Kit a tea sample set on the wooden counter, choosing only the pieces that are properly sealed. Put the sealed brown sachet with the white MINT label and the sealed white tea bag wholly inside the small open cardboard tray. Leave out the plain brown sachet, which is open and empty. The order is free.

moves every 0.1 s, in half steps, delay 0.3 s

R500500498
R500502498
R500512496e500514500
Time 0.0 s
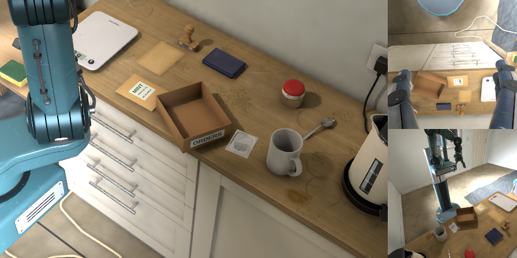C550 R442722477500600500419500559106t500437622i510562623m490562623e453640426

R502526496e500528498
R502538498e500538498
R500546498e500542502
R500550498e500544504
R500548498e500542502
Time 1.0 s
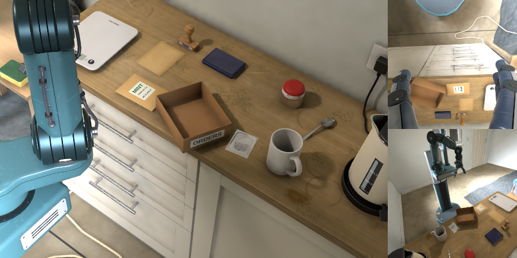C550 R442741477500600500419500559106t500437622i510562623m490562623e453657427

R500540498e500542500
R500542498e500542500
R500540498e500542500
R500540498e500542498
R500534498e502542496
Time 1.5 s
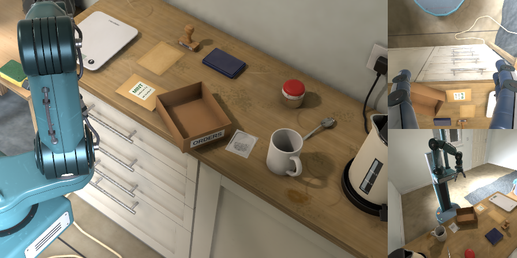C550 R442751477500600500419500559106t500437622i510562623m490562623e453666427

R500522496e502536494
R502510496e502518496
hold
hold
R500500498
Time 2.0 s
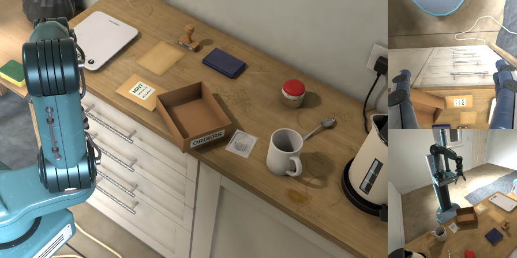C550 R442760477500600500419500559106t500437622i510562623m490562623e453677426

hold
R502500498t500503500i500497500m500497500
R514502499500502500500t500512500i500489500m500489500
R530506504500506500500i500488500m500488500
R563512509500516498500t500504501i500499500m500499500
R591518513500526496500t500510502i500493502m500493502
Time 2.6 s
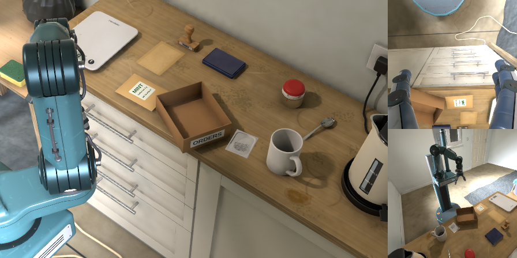C550 R443760477500600500420500559103t500441623i510558624m490558624e453678427

R603520514500532494500t500500499i500498499m500498499
R605520516500534494500i500498499m500498499
R602520516502536494500t500498498i500500498m500500498
R595520515501538492500t500509501i500494501m500494501
R589518513499538492500t500501500i500499500m500499500
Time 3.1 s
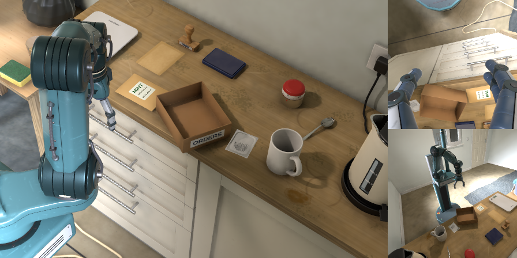C550 R466765481503600499436503577086t500449623i510549624m490549624e458679433

R585516514501538492500i500501500m500501500
R583516512501538492500
R583518512501538492500
R581518512503538492500
R581518512503538490500
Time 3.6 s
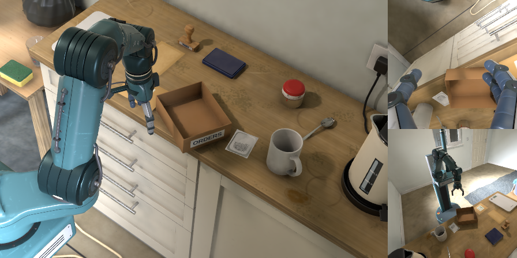C550 R491770486507600497467505594085t500450622i510549623m490549623e467684442

R579518512503538490500
R581520514503536492500
R583522514503536492500
R585524516503538492500
R589526515505538490500
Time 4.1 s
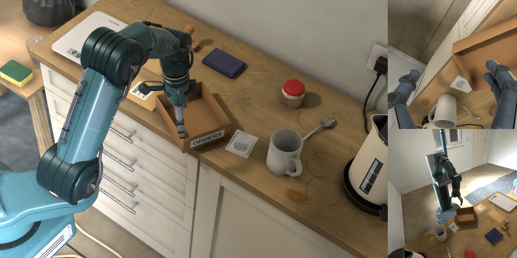C550 R513775489512599495502505600086t500449622i510549623m490549623e478692450

R595530515505536490500
R598536517505534492500
R596544517505532492500
R577554514503524492500
R553560510504516494500
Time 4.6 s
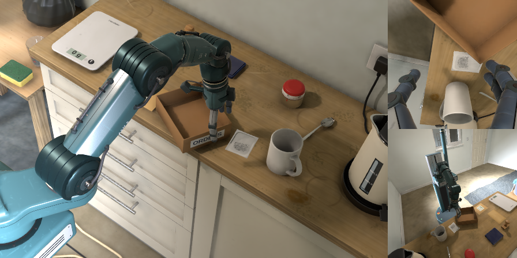C550 R538783494517598493535500594086t500449622i510549623m490549623e491708458

R526548504502510496500
R506532502
R498516500
hold
R498500498
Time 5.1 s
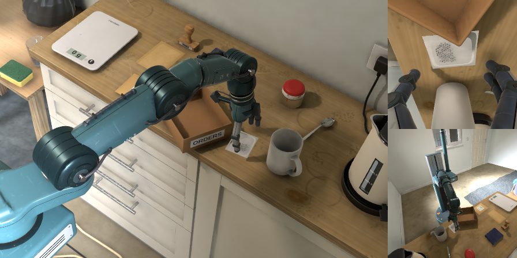C550 R551796496519598492549497587086t500449622i510549623m490549623e497728463

hold
R498500498
R496502500502498500500
R496506500
R496508498500498502500
R494508500
R494508500502500502500
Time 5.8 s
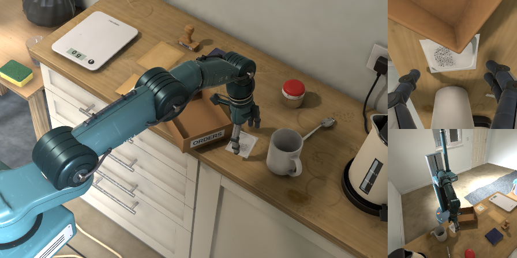C550 R551798496520598493548496588086t500449622i510549623m490549623e497729463

R494506500502500502500
R494506500502498502500
R494508500502498502500
R496508498
R498508498
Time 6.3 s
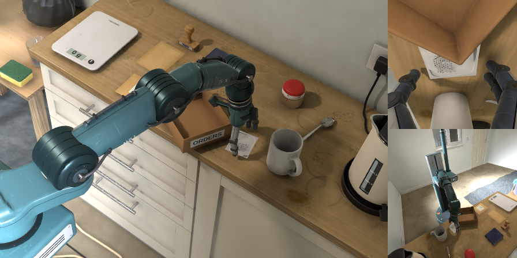C550 R550800497518598494547497588086t500449622i510549623m490549623e497730464

R498508498
R498508498
R498508498
R498508496
R498498498
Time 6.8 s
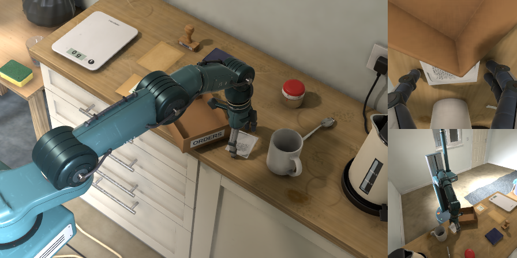C550 R550803497517598495546496588086t500449622i510549623m490549623e497732464

hold
hold
hold
hold
hold
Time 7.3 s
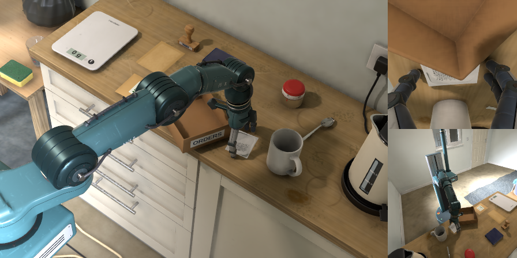C550 R549803497517598495546497589086t500449622i510549623m490549623e497733464

Rt500506500i500496500m500496500
R498498496t500513500i500489500m500489500
Ri500489500m500489500
Ri500489500m500489500
Rt500505500i500488500m500488500
Rt500504500i500488500m500488500
Rt500506500i500488500m500488500
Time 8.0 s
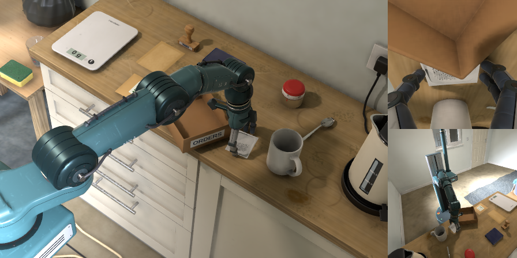C550 R550803497517598495546496589066t500459622i510540623m490540623e497732464

Rt500507500i500488500m500488500
Rt500509500i500488500m500488500
Rt500512500i500489500m500494500
Rt500512500i500494500m500494500
Rt500512500i500495500
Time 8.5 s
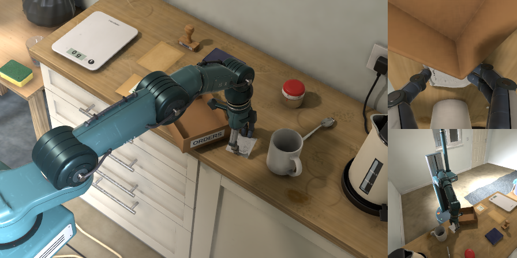C550 R550803497517598495546496589043t500467622i510524623m490523623e497732464

Rt500502499i500496499m500495499
Rt500505498i500492498m500492498
Rt500505498i500491498m500491498
Rt500504499i500494499m500494499
Rt500503499
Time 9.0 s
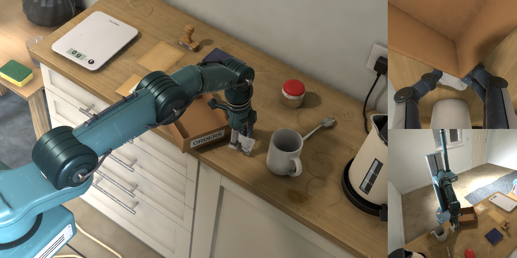C550 R550803497517598495546496588022t500479622i510515623m490516623e497732464

Rt500502500i500498500m500497500
Rm500498500
Rt500501500m500499500
R498496498
Rt500499500
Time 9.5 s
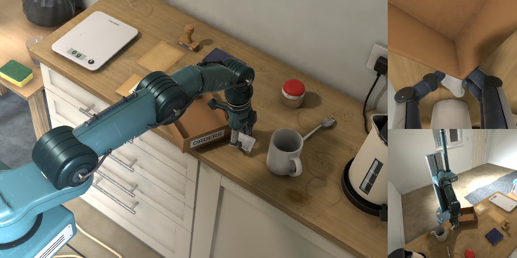C550 R550803497517598495546496589010t500484621i510508622m490508622e497732464

Rt500499501i500500501m500500501
Rt500499501i500501501m500501501
R498496498t500499501
R498494498
R498492496
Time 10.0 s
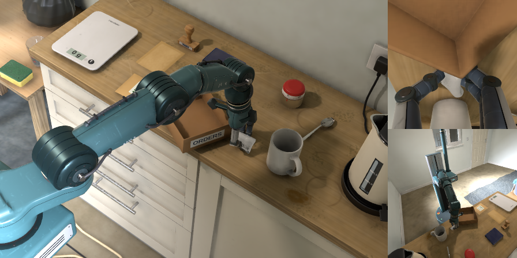C550 R550803497517598495546496589011t500483621i510508622m490508623e497732464

R498486496
R498474498
R498454498
R496436498500502502500
R486426499500508506500
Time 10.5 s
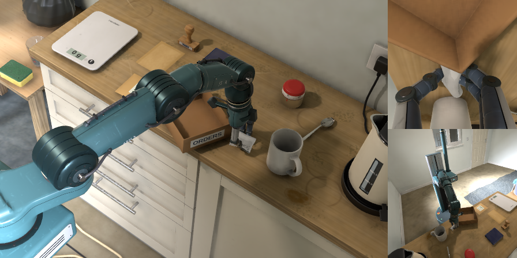C550 R550800497517598495546496589012t500482622i510508623m490509623e497729464

R472428502501516510500
R458450505499524514500
R448476508497528518500
R445492510497528518500
R446498508497530518500
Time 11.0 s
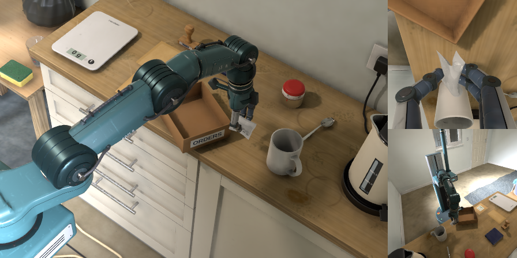C550 R546783498512599494554498584012t500482622i510508623m490509623e495722464

R448500506495530518500
R450502506495530516500
R446502506493530517500
R446502506493528517500
R446504506493524517500
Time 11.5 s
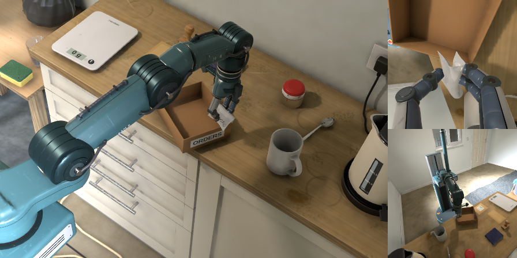C550 R532782501493599490574512566012t500482622i510508623m490509623e492724468

R448502506493522513500
R458500505495516508500
R470500502498508506500
hold
hold
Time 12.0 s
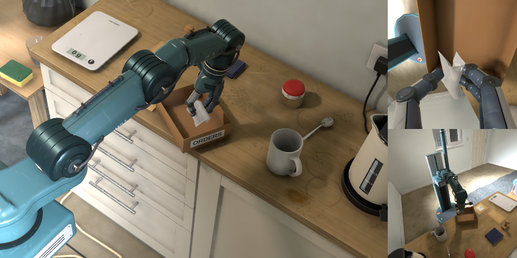C550 R518783504478597488585526546012t500482622i510508623m490509623e489721471

R498498496500500500500
hold
hold
hold
hold
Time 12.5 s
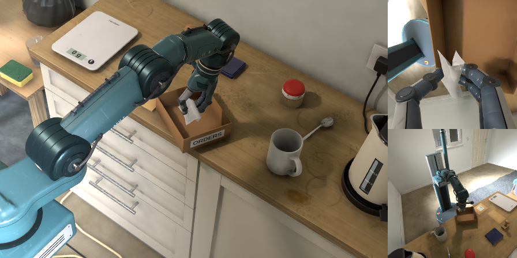C550 R515783504475596488585528544012t500482622i510508623m490509623e489720471

hold
hold
hold
hold
hold
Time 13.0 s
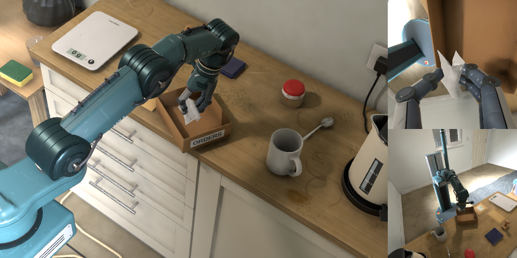C550 R515783504475596487585528544012t500482622i510508623m490509623e489720471

hold
hold
hold
hold
hold
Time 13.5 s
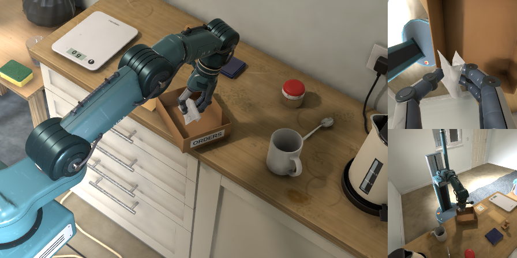C550 R515783504475596487585528544012t500482622i510508623m490509623e489720471

hold
hold
hold
R500514498
R500530498
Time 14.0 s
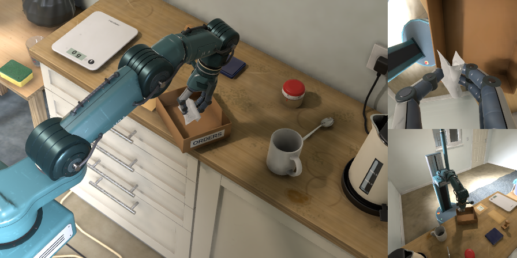C550 R515783504475596487585528544012t500482622i510508623m490509623e489720471

R500548498
R498558496
R498554496
R500542498
R500528498
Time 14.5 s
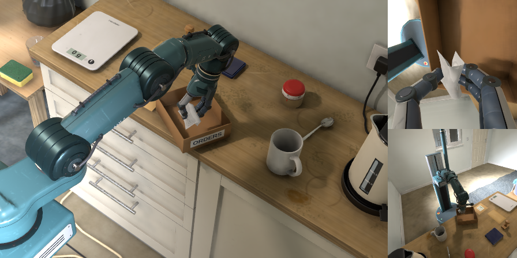C550 R515789504475596487585528544012t500482622i510508623m490509623e489723471

R498516498
R498506496
hold
hold
hold
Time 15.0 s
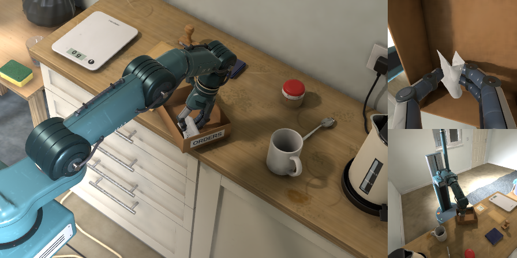C550 R515800504475596487585528544012t500482622i510508623m490509623e490729472

R500498498500502500500
hold
hold
hold
hold
hold
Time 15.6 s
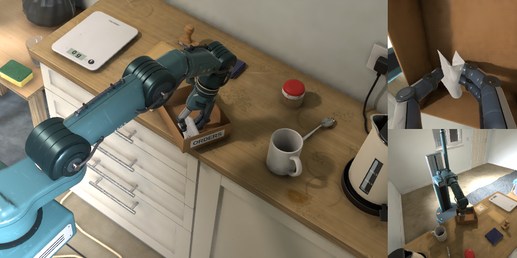C550 R516800504475596488586528543012t500482622i510508623m490509623e490729472

hold
Rt500496501i500506501m500505501
Rt500490500i500516501m500515501
Rt500486500i500521500m500521500
Ri500518499m500518499
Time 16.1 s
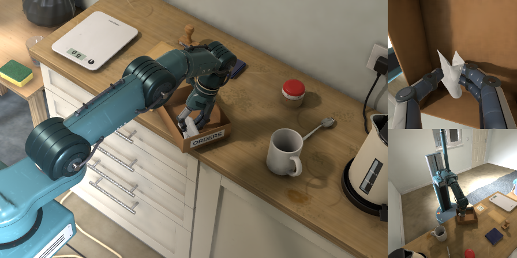C550 R515800504475596488586528543012t500482622i510509623m490509623e490729472

Ri500511499
hold
hold
R498496498m500501500
R500488498
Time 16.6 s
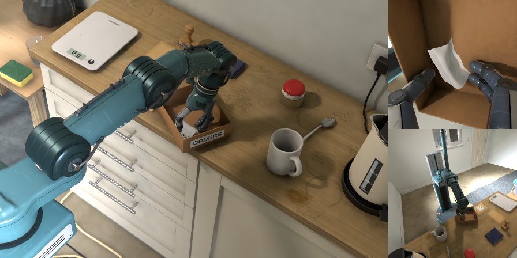C550 R515800504475596488586528543048t500468622i510530623m490530623e490729472

R504478500
R508468499
R508462501
R508460503
R502454506502496498500
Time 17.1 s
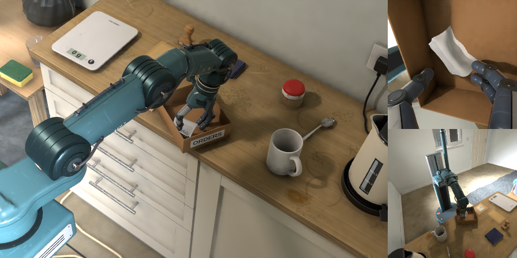C550 R516797505475596488586528543049t500468622i510531623m490531623e490729472

R490442521506488496500
R475438536510482493500
R466458535508484493500e467450520
R468480522504488496500
R481494509
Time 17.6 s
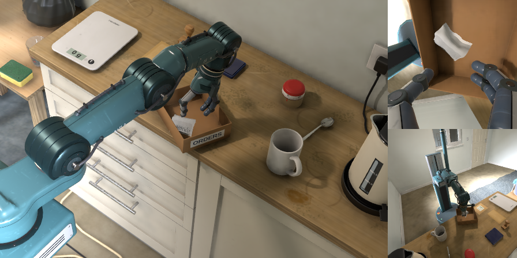C550 R517785508477597489584525547049t500468622i510531623m490531623e489730473

R494498500
hold
hold
hold
hold
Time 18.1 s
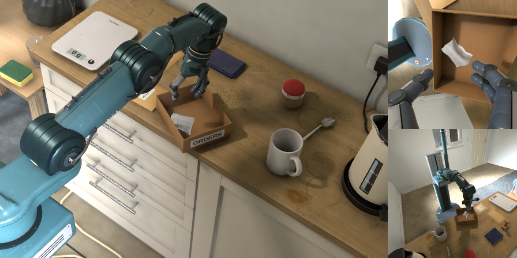C550 R512780514482598490580521556049t500468622i510531623m490531623e484723476

R500498494
R499498492
hold
hold
hold
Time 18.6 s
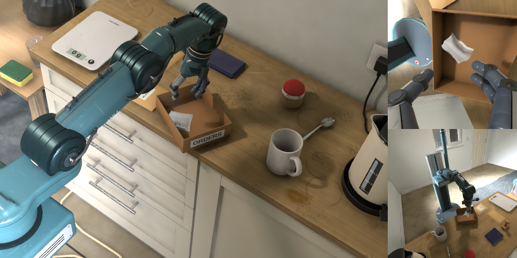C550 R512780514482598490581521556049t500468622i510531623m490531623e484722476

R498498496
hold
hold
hold
hold
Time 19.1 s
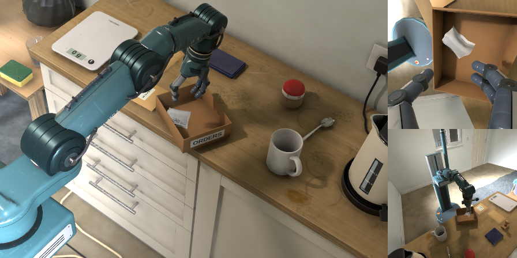C550 R512780514482598490581521556049t500468622i510531623m490531623e484721476

hold
hold
hold
hold
hold
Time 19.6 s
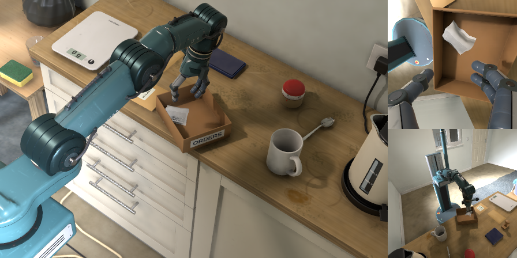C550 R512779514482598490581521556049t500468622i510531623m490531623e484721476

hold
hold
hold
hold
hold
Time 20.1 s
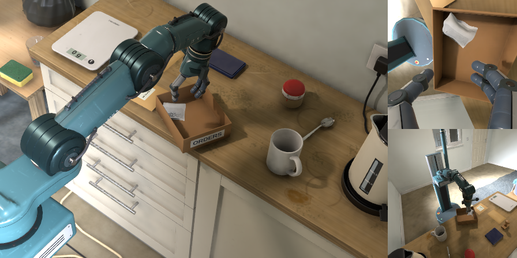C550 R512779514482598490581521556049t500468622i510531623m490531623e484721476

hold
hold
hold
hold
hold
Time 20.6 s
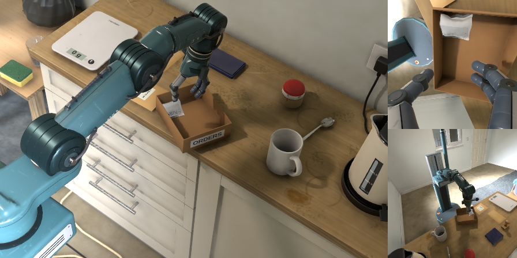C550 R512779514482598490581521556049t500468622i510531623m490531623e484721476

hold
hold
hold
hold
hold
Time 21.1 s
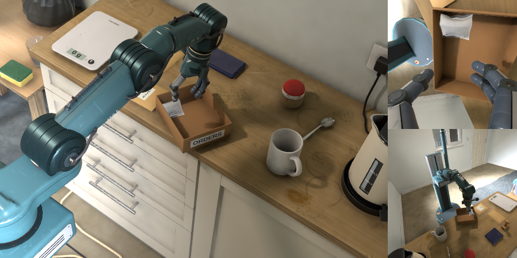C550 R512779514482598490581521556049t500468622i510531623m490531623e484721476

hold
hold
hold
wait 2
R486500507502498498500t500498500i500502500m500502500
R471502520504494498500t500490500i500510500m500510500
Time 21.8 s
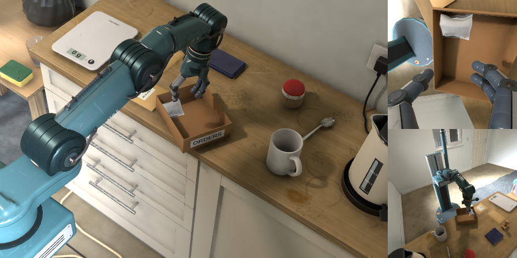C550 R512779514482598490581521556049t500468622i510531623m490531623e484721476

R447504540508486495500t500482500i500518500m500518500
R426506560509478491500t500481500i500521500m500521500
R417510568511472487500
R417518568513470485500t500492500
R423532564511470487500
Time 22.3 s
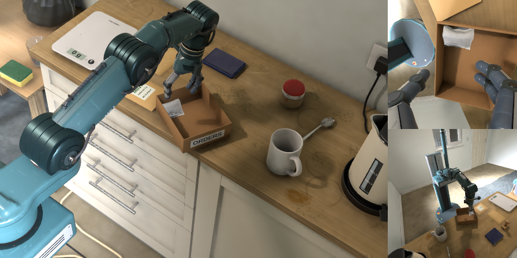C550 R504780521485599493577516562074t500456623i510543623m490543624e476716480

R430544555509472487500t500498500
R453560538507478489500
R475568518506486494500
R492554505504492498500
R500532498
